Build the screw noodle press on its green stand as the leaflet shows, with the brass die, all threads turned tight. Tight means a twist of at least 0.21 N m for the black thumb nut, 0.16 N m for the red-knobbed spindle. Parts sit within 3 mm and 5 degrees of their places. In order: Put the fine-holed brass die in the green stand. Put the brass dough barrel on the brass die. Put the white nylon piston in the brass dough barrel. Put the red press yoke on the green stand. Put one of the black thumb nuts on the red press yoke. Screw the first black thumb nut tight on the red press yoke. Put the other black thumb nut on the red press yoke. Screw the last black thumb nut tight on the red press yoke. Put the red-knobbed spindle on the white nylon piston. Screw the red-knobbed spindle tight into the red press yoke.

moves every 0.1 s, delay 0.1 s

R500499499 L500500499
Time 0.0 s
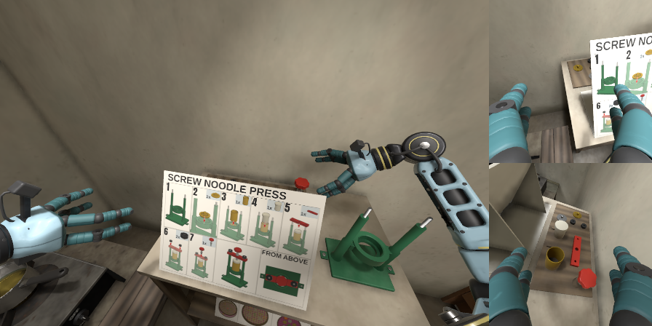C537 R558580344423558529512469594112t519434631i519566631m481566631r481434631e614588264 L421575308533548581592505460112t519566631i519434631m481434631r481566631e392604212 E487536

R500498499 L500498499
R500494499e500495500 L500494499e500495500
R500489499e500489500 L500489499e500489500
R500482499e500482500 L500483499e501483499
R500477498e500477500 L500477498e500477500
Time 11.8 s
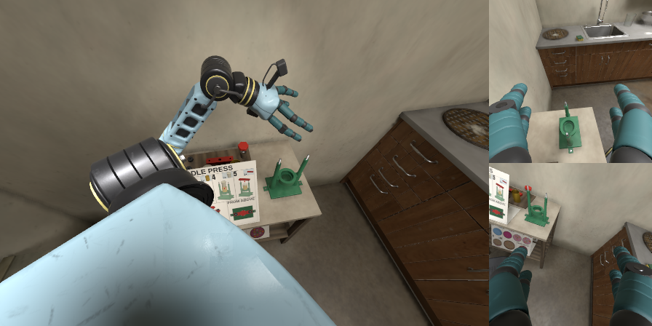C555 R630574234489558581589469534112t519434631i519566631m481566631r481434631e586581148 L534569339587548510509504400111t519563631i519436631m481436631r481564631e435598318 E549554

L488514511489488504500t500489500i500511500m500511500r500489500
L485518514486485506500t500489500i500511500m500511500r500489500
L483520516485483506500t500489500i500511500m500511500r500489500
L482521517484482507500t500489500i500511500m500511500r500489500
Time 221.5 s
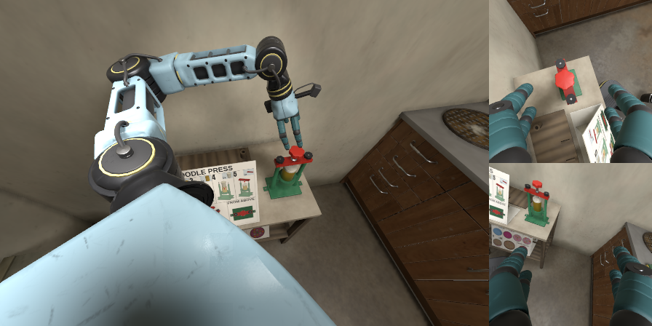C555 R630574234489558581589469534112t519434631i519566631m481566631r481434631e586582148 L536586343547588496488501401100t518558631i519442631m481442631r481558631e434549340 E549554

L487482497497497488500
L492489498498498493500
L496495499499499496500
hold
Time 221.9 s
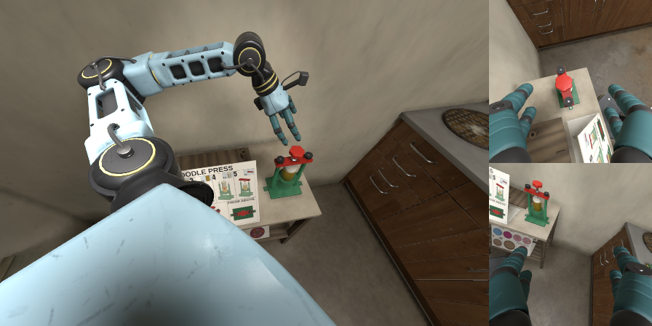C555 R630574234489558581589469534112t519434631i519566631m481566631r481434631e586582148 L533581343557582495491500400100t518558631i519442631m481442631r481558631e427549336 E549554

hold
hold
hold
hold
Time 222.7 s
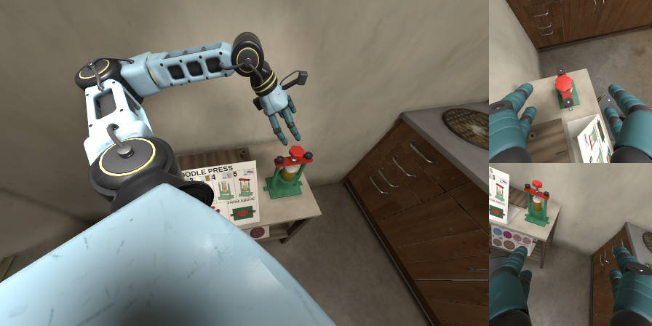C555 R630574234489558581589469534112t519434631i519566631m481566631r481434631e586582148 L533581342557582495491500400100t518558631i519442631m481442631r481558631e426549336 E549554

hold
hold
hold
hold
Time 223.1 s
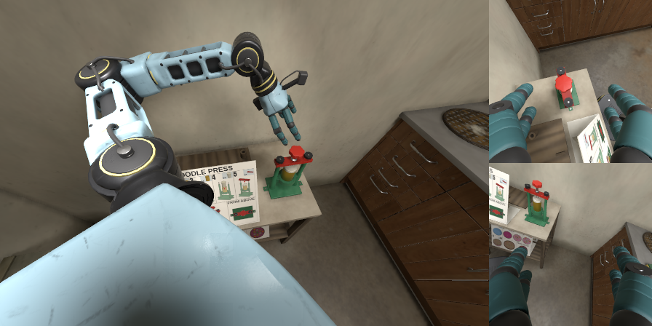C555 R630574234489558581589469534112t519434631i519566631m481566631r481434631e586582148 L533581342557582495491500400100t518558631i519442631m481442631r481558631e426549336 E549554

done
